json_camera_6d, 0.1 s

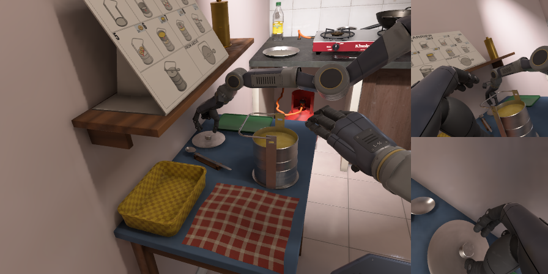R 7 -32 1127, 4 85 52, -93 -16 34, 44, tips 15 17 124, 24 76 125, 6 76 125, -10 41 66, -22 39 60. L 263 8 571, 2 17 99, 47 87 -16, 96, tips 15 12 123, 21 -106 124, 4 -106 125, -13 -107 122, -28 -104 102. Base. Camera 590, -10 -86 -50
{"right": {"position": [0.007, -0.032, 1.127], "rotation": [-0.376, 0.498, -0.781, -0.925, -0.162, 0.343], "gripper": 0.044, "thumb": [0.015, 0.017, 0.124], "index": [0.024, 0.076, 0.125], "middle": [0.006, 0.076, 0.125], "ring": [-0.010, 0.041, 0.066], "little": [-0.022, 0.039, 0.060]}, "left": {"position": [0.263, 0.008, 0.571], "rotation": [0.881, -0.468, 0.063, 0.472, 0.868, -0.155], "gripper": 0.096, "thumb": [0.015, 0.012, 0.123], "index": [0.021, -0.106, 0.124], "middle": [0.004, -0.106, 0.125], "ring": [-0.013, -0.107, 0.122], "little": [-0.028, -0.104, 0.102]}, "base": [0.000, 0.000, 0.000]}

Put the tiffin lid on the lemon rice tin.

{"right": {"position": [0.007, -0.028, 1.129], "rotation": [-0.379, 0.498, -0.780, -0.925, -0.163, 0.344], "gripper": 0.044, "thumb": [0.015, 0.018, 0.125], "index": [0.024, 0.076, 0.126], "middle": [0.006, 0.077, 0.126], "ring": [-0.010, 0.040, 0.066], "little": [-0.021, 0.039, 0.060]}, "left": {"position": [0.263, 0.008, 0.571], "rotation": [0.882, -0.467, 0.064, 0.471, 0.868, -0.155], "gripper": 0.096, "thumb": [0.015, 0.012, 0.123], "index": [0.021, -0.106, 0.124], "middle": [0.004, -0.106, 0.125], "ring": [-0.013, -0.107, 0.122], "little": [-0.028, -0.104, 0.102]}, "base": [0.000, 0.000, 0.000]}
